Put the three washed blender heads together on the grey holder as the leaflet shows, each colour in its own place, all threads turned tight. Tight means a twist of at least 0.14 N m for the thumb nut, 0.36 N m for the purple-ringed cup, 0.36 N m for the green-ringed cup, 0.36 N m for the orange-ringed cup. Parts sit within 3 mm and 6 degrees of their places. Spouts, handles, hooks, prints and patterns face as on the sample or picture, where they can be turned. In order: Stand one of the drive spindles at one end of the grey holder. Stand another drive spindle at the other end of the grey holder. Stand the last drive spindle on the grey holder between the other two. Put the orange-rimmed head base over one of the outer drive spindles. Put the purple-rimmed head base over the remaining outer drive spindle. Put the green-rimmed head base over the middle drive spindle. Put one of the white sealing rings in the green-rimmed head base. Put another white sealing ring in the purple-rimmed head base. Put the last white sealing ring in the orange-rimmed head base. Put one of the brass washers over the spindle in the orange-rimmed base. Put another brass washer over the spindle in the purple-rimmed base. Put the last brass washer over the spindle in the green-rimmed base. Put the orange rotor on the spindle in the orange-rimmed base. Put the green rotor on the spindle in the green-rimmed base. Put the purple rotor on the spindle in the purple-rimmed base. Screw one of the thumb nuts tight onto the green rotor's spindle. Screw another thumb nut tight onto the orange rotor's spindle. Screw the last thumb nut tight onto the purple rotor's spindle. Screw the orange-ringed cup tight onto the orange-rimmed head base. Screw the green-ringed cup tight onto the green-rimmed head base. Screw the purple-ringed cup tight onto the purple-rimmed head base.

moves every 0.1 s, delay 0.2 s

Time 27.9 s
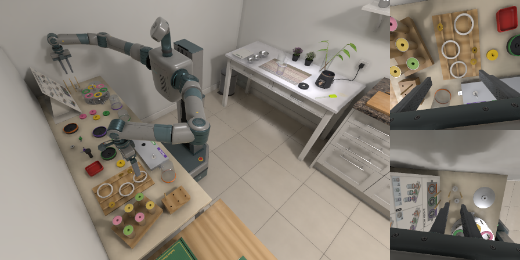C546 R246719621500600500583500555030e323666656 L420719398500600500436500577128e505660405

R497502506500541500500
R496503507500550500500
R495504508500556500500
R494504508500559501500
R494504508500560501500e497498495
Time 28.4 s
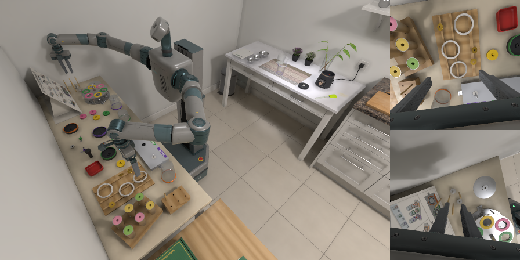C546 R244720624501600500600499503030e322667655 L420718398500600500436500577128e505660405

R495504507500556501500
R496504506500551500500
R497505505500541500500
R498508504500530500500
R500512503500518500500
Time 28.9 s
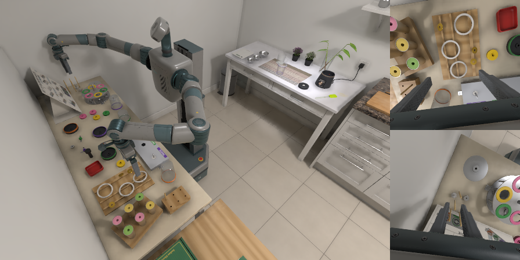C546 R242722626500600500576500434030e322667654 L420718398500600500436500577128e505660405

R501517501
R501522500
R501527500
R501532500
R502534501
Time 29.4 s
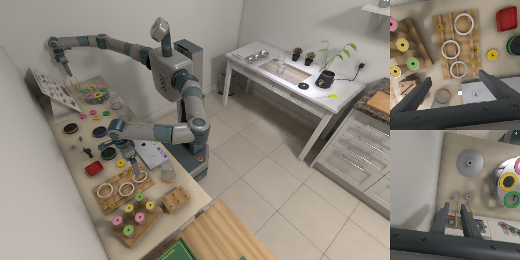C546 R241730627500600500564500423030e322669654 L420718398500600500436500577128e505660405

R501532501
R502527500
R502518500
hold
hold
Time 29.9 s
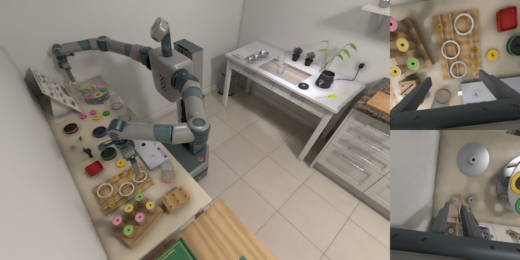C546 R241743627501600500564500423030e322673655 L420718398500600500436500577128e505660405

hold
hold
R501506499
R501513499
R501520499
R501523500
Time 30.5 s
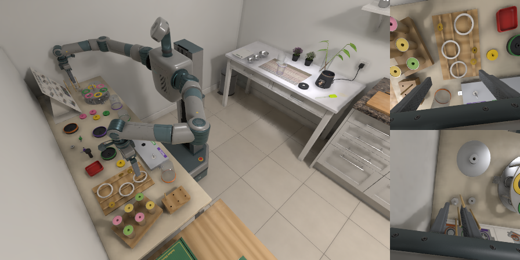C546 R241744627500600500564500423030e322674655 L420718398500600500436500577128e505660405

R501522500500500501500
R501520500
R501513500
R501506500500500500470
hold
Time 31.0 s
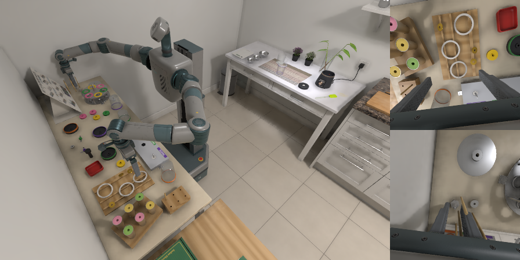C546 R241753627500600500564500423030e322677654 L420718398500600500436500577128e505660405

hold
hold
hold
R502499500
hold
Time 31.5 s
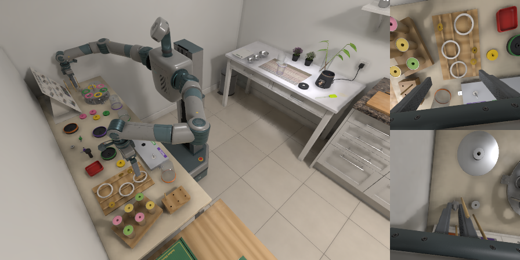C546 R241755627500600500564500423006e322677654 L420719398500600500436500577128e505660405

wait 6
R501490501
R501478501
R501459500
R502443500
R502427500e499475497 Le498499500
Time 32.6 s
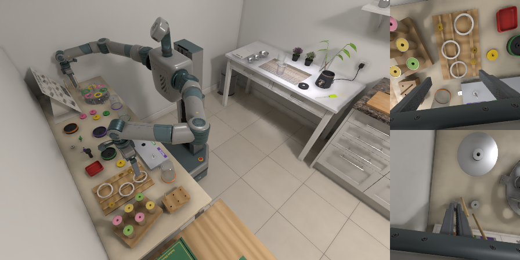C546 R241751627500600500564500423006e322676655 L420719398500600500436500577128e505660405

R504418498
R515419488501502500500
R529427476501503500500
R545442463501504500500
R556455453500504500500
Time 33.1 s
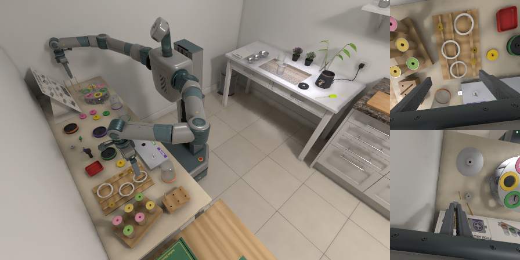C546 R243723625500600500564500423006e323666656 L420719398500600500436500577128e505660405

R563466446500505499500
R567475442500506499500
R569482440499506498500
R570488439499506498500e498494496
R571492439499506498500
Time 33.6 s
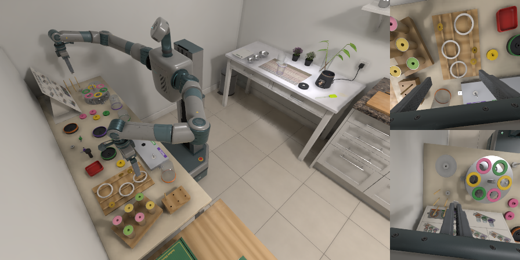C546 R268706603498600501558502418006e326664660 L420718398500600500436500577128e505660405

R571495438499506499500
R572497438499506499500
R572498438499506499500
R572499438500506498500e483488466
R571502438500506498500
